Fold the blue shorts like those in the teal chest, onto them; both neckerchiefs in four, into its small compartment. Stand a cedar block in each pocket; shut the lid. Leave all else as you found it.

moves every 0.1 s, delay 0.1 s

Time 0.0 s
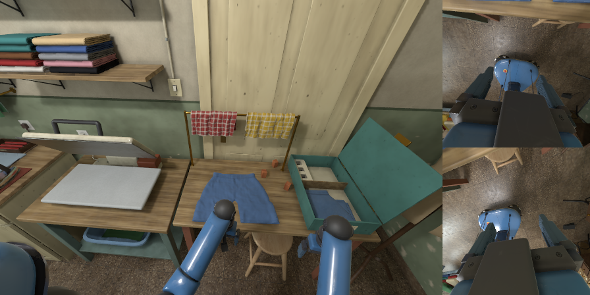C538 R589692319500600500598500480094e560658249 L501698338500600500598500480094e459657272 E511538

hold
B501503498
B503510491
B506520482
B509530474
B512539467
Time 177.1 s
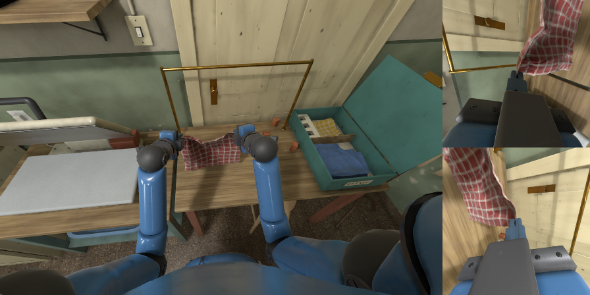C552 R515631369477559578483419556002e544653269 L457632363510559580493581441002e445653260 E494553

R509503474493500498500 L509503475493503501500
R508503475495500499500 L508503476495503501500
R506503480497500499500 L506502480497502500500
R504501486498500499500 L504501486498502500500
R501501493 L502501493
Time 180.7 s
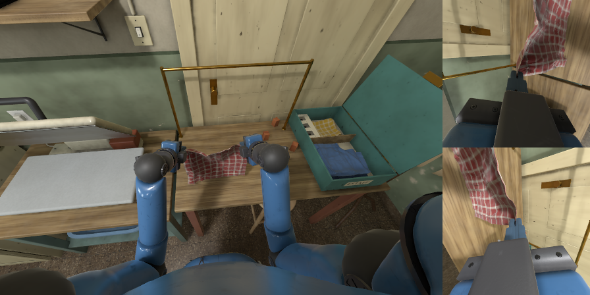C552 R520633357479566572482425563002e546654264 L461633351512566574489575435002e445654255 E494553

R508500500500502500500 L494500499
R507501500500502500500 L495500500500499500500
R505501500 L496500500
L498500499500499500500
hold
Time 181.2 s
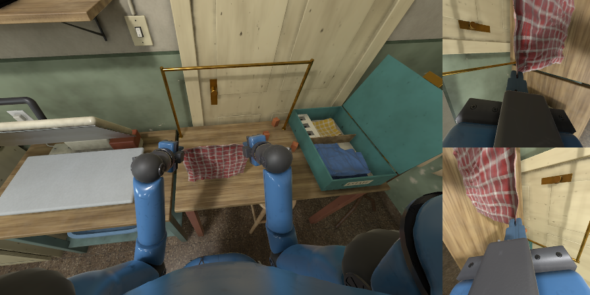C552 R523633357481566573483425564002e547655263 L458633351511566574491575434002e445654255 E494553

L499500500
hold
hold
hold
hold
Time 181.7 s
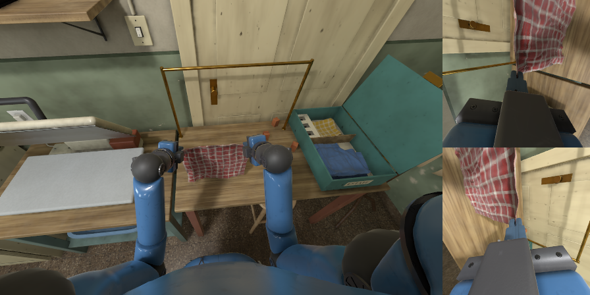C552 R523633357481566573483425564002e547655263 L458633351511566574491575434002e445654255 E494553

hold
hold
hold
hold
hold
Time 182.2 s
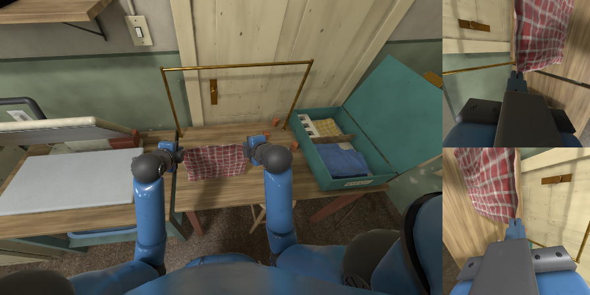C552 R523633357481566573483425564002e547655263 L458633351511566574491575434002e445654255 E494553

hold
hold
hold
R501504501499501499500 L499504500499500501500
R501509503498501499500 L499509502498500501500
R501511506496501499500 L498511505497500501500
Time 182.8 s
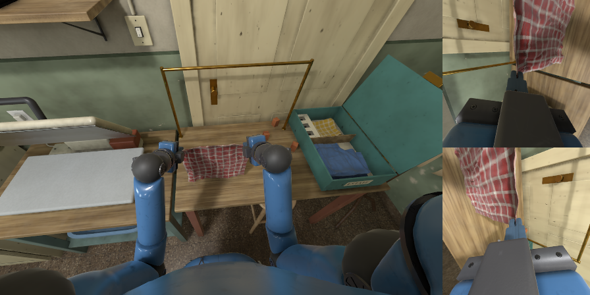C552 R523635358482567572483426565002e547655263 L458635351510567573491574433002e445654255 E494553

R501512509495501498500 L498511509496499501500
R500510514495501498500 L498510514495499501500
R499508518494501498500 L497508517494499501500
R499508519494501498500 L497507519494499501500
R500508518494501499500 L497508519494499501500
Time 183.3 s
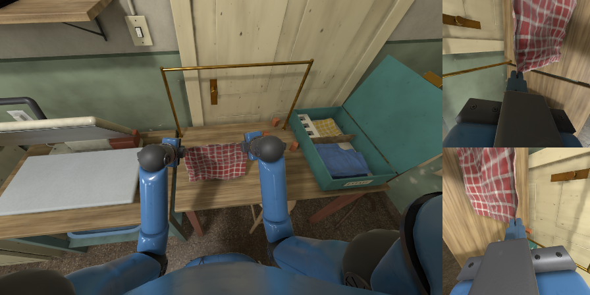C552 R522641365484574565482433572002e545653272 L458640359509574567490567427002e445653263 E494553

R500508517495501499500 L497508517495499501500
R500509516495501498500 L497508516495499501500
R500510515495501498500 L497509515495499501500
R500510516496501499500 L498510515495499501500
R500510516496501499500 L498510516495499501500
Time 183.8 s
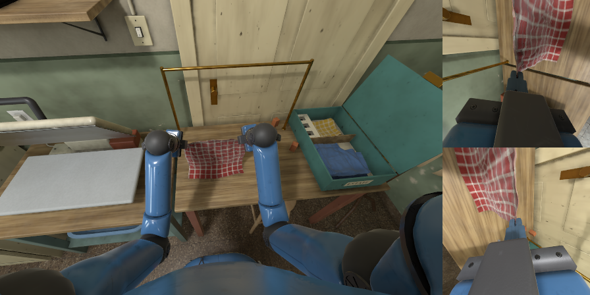C552 R521646374486580558482440578002e543650280 L457646368507580559490560420002e446650272 E494553

R500510516495501498500 L497510516495499501500
R499511515495501498500 L497511515496498501500
R499511515496501499500 L497511515496498500500
R500511515497501499500 L497510515497498500500
R500512515497501499500 L497511514497498501500
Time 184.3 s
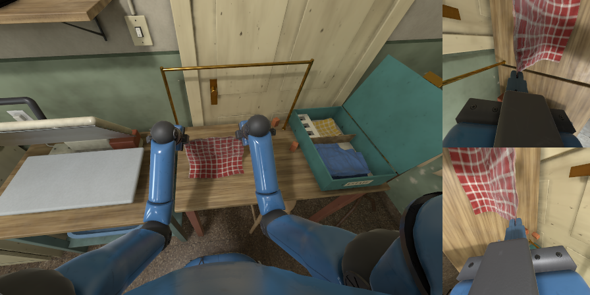C552 R521652382489585551482447583002e542647288 L456652376505585553492553416002e447647279 E494553

R500512515497501499500 L497512514497498501500
R500512514497502499500 L497512515497498500500
R499512514497502499500 L497512515497498500500
R499512514497501499500 L497512514497499501500
R500513514497501499500 L497512514497499501500
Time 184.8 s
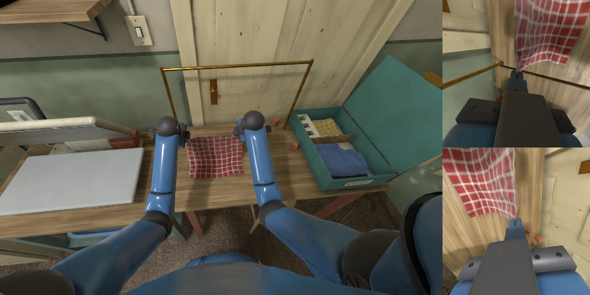C552 R520659390491588546483453586002e540644294 L455659384503588548494548412002e447643285 E494553

R500513514497501499500 L498512513497498501500
R500513514498501499500 L498512513498498500500
R500513514499501499500 L498513514498499500500
R500513513499501499500 L497513514
R500513513499501499500 L497513513499499501500
